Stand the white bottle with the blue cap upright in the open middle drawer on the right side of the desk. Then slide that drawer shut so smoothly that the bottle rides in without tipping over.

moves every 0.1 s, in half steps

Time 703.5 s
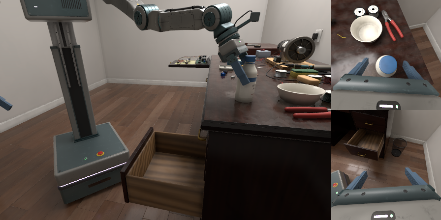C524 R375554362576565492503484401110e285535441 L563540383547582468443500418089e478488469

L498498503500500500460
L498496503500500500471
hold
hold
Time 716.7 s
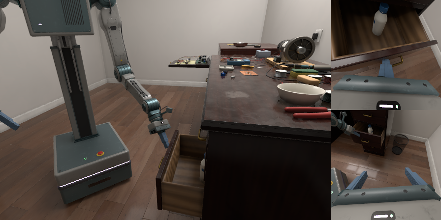C524 R374572361576565492503484401110e286553441 L500629421537575446443472423000e433560523

L620494471499486486500
L618494470498486487500
L617494472498486487500
L612492474498486487500
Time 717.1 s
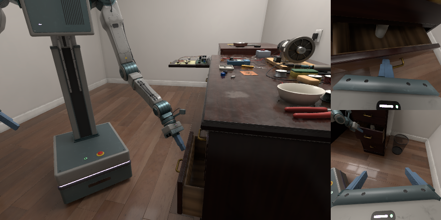C524 R374572361576565492503484401110e285553441 L518629416546572448447475419000e444555512

L603492476500488488500
L585492479499490490500
L569492484
L553492488
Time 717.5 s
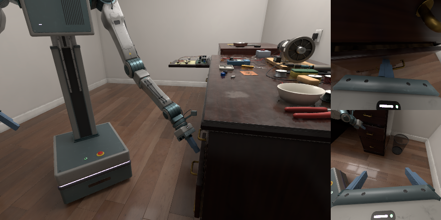C524 R374572361576565492503484401110e285553441 L531629412552570451451477416000e454548501

L542492491
L533492494
L528492495
hold
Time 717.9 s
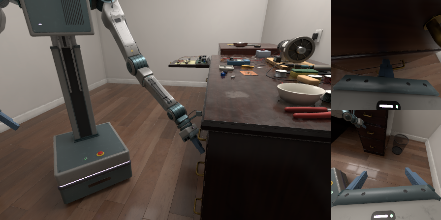C524 R374571361576565492503484401110e285553441 L537629411552570451451477416000e458544497

L520492497
hold
hold
hold
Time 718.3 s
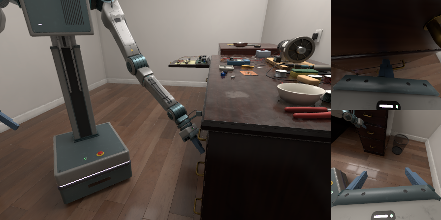C524 R374572361576565492503484401110e285553441 L537629411552570452452477415000e458544496

L512490500
L498486503499500497540
L474478510499500497540
L445470517499500497540
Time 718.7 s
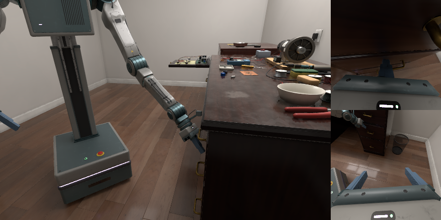C524 R375572361575565492503484401110e286553441 L537628411552570452452478415000e457546499

L409466527499500497540
R498496503 L394464529499500497540
R499498502 L392466528498500499540
L405470526498500499540
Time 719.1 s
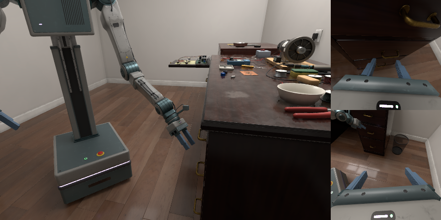C524 R374571362576565492503484401110e285553441 L521622415553570451451478415066e443556513

L426478520500500500540
L452484516500500500524
L473490508
L488494505
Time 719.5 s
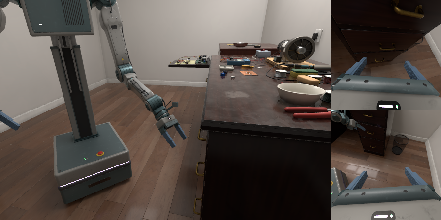C524 R375572362576565492503484401110e286553441 L511620418553570451451478415110e435559519

hold
hold
hold
hold
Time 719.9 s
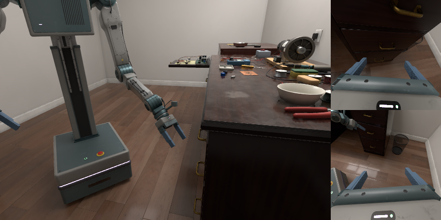C524 R375572361576565492503484401110e286553441 L511619418553570451451478415110e434559519

hold
hold
hold
hold
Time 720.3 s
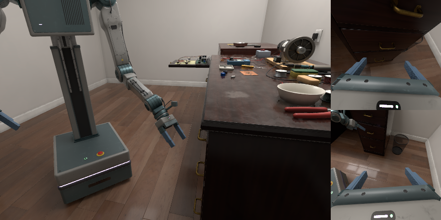C524 R375572361576565492503484401110e286553441 L511619418553570451451478415110e434559519

done
